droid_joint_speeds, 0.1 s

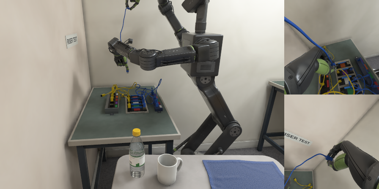R joints 150 30 -94 98 74 -102 76, 453 -154 651, 50 -20 -84, 79 -30 54, 12, tips 15 34 124, 23 61 125, 6 61 125, -10 43 56, -22 42 51. L joints 82 9 -71 65 109 -75 -18, 481 -91 261, -38 -9 -92, -21 98 0, 0, tips 15 -34 125, 17 -55 126, 6 -44 74, -10 -40 66, -22 -39 60. Torso joints 456. Base. Camera 427 1213 553, -4 -94 -35, -100 4 -1

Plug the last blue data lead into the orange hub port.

[0.00, 0.00, 0.00, 0.00, 0.00, 0.00, 0.00, 1.00, 0.000, 0.000, 0.000, 0.000, 0.000, 0.000, 0.000, 0.000, 0.000, 0.000, 0.000, 0.000, 0.000, 0.000, 0.000, 0.00, 0.00, 0.00, 0.00, 0.00, 0.00, 0.00, 1.00, 0.004, -0.043, -0.013, 0.007, 0.043, -0.019, 0.000, 0.000, -0.016, 0.001, -0.002, -0.019, 0.001, 0.000, -0.011, 0.000, 0.000, 0.000, 0.00]
